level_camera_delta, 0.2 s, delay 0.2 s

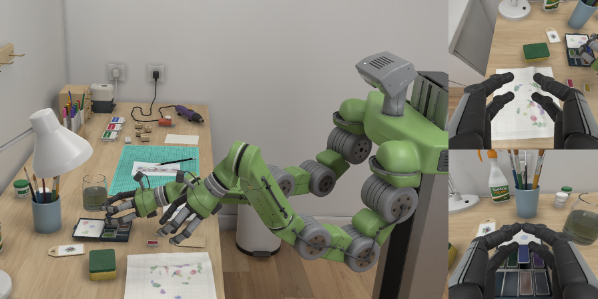R -299 747 1363, -94 33 -4, -4 0 100, 0, tips 18 -10 144, 18 6 143, -18 15 146, -18 -15 146. L -100 661 1130, -67 74 -3, -5 0 100, 30, tips 18 23 146, 18 -23 146, -18 -23 146, -18 23 146. Camera 811, 2 37 93, 100 -5 0

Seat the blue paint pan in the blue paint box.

R499515503500500494500t500500500i500500500m500490496r500510496 L500500500500500500501t500500500i500500500m500500500r500500500
